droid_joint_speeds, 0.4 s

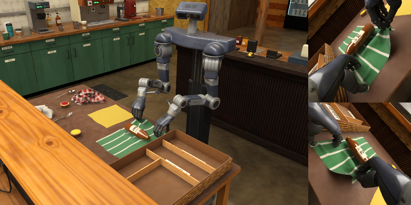R joints -80 -1 64 112 7 -74 -9, 422 -80 57, 3 1 -100, 90 43 3, 0, tips 15 47 121, 21 56 126, 4 56 125, -12 50 122, -27 51 109. L joints 28 -11 -37 111 0 -65 -11, 404 102 15, 1 0 -100, -95 30 -1, 59, tips 15 -10 125, 21 -84 125, 4 -83 125, -13 -84 122, -28 -86 110. Torso joints 649. Base. Camera 1471 1140 964, -62 -65 -44, -72 69 0

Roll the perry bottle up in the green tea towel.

[0.00, 0.01, 0.00, 0.00, 0.00, 0.00, -0.01, 1.00, 0.000, 0.000, 0.000, 0.000, 0.000, 0.000, 0.000, 0.000, 0.000, 0.000, 0.000, 0.000, 0.000, 0.000, 0.000, 0.00, 0.02, -0.01, -0.02, 0.00, 0.00, 0.01, 0.55, 0.000, -0.022, 0.000, 0.000, 0.025, 0.000, 0.000, 0.023, 0.000, 0.000, 0.025, 0.000, -0.001, 0.021, 0.000, 0.000, 0.000, 0.000, 0.000]
